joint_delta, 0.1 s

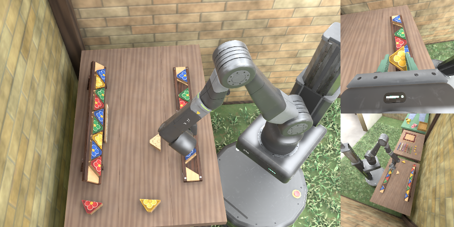R joints 37 46 97 120 -69 140, 273 -345 81, -60 -56 -57, -68 74 0, 43. Torso joints 420. Base. Camera 845 130 1264, -39 -37 -84, -68 73 0

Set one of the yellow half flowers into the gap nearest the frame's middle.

R433504522521494535490 B500500500
